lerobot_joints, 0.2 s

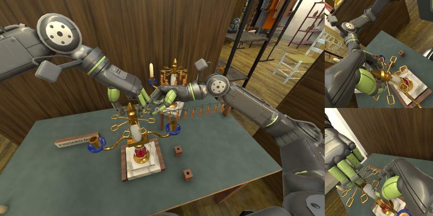R joints 54 55 -41 119 104 -50 49, 410 -64 287, -35 81 -47, 92 39 0, 7, tips 15 31 124, 15 60 125, 6 45 63, -10 43 56, -22 42 50. L joints 107 30 -82 98 127 -72 -33, 384 -3 315, 0 0 -100, 24 97 0, 38, tips 14 -20 125, 23 -73 125, 5 -73 125, -10 -40 66, -21 -39 60. Torso joints 345. Base. Head -15 42. Camera 104 -23 570, 72 -19 -67, -26 -97 0
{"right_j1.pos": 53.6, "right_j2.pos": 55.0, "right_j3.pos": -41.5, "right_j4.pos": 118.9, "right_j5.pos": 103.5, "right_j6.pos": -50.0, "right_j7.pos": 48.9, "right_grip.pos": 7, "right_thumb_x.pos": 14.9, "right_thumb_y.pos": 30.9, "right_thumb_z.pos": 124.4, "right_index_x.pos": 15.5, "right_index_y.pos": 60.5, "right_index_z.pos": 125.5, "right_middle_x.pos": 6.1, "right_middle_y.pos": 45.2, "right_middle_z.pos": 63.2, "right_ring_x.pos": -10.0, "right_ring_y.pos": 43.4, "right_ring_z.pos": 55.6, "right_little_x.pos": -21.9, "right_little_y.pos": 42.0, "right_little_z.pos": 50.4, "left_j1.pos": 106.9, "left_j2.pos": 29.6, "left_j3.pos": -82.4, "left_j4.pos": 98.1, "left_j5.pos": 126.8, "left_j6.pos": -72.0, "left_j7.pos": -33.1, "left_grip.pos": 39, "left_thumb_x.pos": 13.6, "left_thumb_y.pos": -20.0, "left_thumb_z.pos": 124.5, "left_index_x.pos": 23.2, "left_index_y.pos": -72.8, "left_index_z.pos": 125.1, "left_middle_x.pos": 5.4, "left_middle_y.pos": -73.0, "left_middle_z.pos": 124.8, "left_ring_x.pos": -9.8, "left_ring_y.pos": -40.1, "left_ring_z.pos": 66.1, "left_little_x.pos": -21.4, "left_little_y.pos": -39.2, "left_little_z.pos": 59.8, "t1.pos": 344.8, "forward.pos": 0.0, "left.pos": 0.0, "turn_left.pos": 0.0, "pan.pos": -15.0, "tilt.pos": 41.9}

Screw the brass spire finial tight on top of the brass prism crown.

{"right_j1.pos": 53.5, "right_j2.pos": 55.0, "right_j3.pos": -41.5, "right_j4.pos": 118.9, "right_j5.pos": 103.5, "right_j6.pos": -49.9, "right_j7.pos": 48.8, "right_grip.pos": 0, "right_thumb_x.pos": 16.2, "right_thumb_y.pos": 45.5, "right_thumb_z.pos": 120.2, "right_index_x.pos": 17.8, "right_index_y.pos": 46.5, "right_index_z.pos": 121.2, "right_middle_x.pos": 6.1, "right_middle_y.pos": 45.2, "right_middle_z.pos": 63.0, "right_ring_x.pos": -10.1, "right_ring_y.pos": 43.7, "right_ring_z.pos": 55.5, "right_little_x.pos": -21.5, "right_little_y.pos": 42.0, "right_little_z.pos": 50.3, "left_j1.pos": 114.7, "left_j2.pos": 34.1, "left_j3.pos": -89.4, "left_j4.pos": 108.5, "left_j5.pos": 115.8, "left_j6.pos": -60.0, "left_j7.pos": -2.7, "left_grip.pos": 33, "left_thumb_x.pos": 14.9, "left_thumb_y.pos": -22.6, "left_thumb_z.pos": 124.2, "left_index_x.pos": 23.7, "left_index_y.pos": -69.9, "left_index_z.pos": 125.0, "left_middle_x.pos": 6.2, "left_middle_y.pos": -68.8, "left_middle_z.pos": 124.8, "left_ring_x.pos": -9.9, "left_ring_y.pos": -40.1, "left_ring_z.pos": 66.3, "left_little_x.pos": -21.2, "left_little_y.pos": -39.2, "left_little_z.pos": 59.8, "t1.pos": 345.6, "forward.pos": -0.1, "left.pos": 0.1, "turn_left.pos": 0.0, "pan.pos": -15.0, "tilt.pos": 41.9}
